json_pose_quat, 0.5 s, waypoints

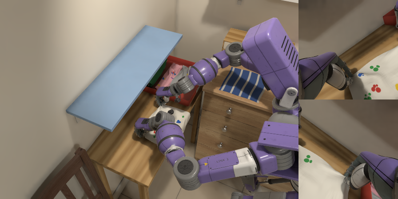R 659 -67 37, 10 1 -99, 99 3 10, 0, tips 16 44 122, 20 56 126, 4 53 124, -12 49 121. L 652 143 36, 10 0 -99, -99 -3 -10, 0, tips 17 -44 122, 22 -58 125, 4 -53 124, -12 -51 122. Base. Camera 190 826 1168, 35 -58 -73, -88 -48 -4
{"right": {"position": [0.659, -0.067, 0.037], "rotation": [0.034, 0.694, 0.718, 0.038], "gripper": 0.000, "thumb": [0.016, 0.044, 0.122], "index": [0.020, 0.056, 0.126], "middle": [0.004, 0.053, 0.124], "ring": [-0.012, 0.049, 0.121]}, "left": {"position": [0.652, 0.143, 0.036], "rotation": [0.037, -0.716, 0.697, -0.035], "gripper": 0.000, "thumb": [0.017, -0.044, 0.122], "index": [0.022, -0.058, 0.125], "middle": [0.004, -0.053, 0.124], "ring": [-0.012, -0.051, 0.122]}, "base": [0.000, 0.000, 0.000]}

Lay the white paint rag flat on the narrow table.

{"right": {"position": [0.697, -0.065, 0.026], "rotation": [0.019, 0.695, 0.719, 0.024], "thumb": [0.018, 0.060, 0.115], "index": [0.020, 0.042, 0.120], "middle": [0.004, 0.049, 0.122]}, "left": {"position": [0.690, 0.143, 0.026], "rotation": [0.021, -0.716, 0.697, -0.019], "thumb": [0.018, -0.058, 0.116], "index": [0.020, -0.045, 0.120], "middle": [0.004, -0.051, 0.122], "ring": [-0.012, -0.052, 0.122]}}
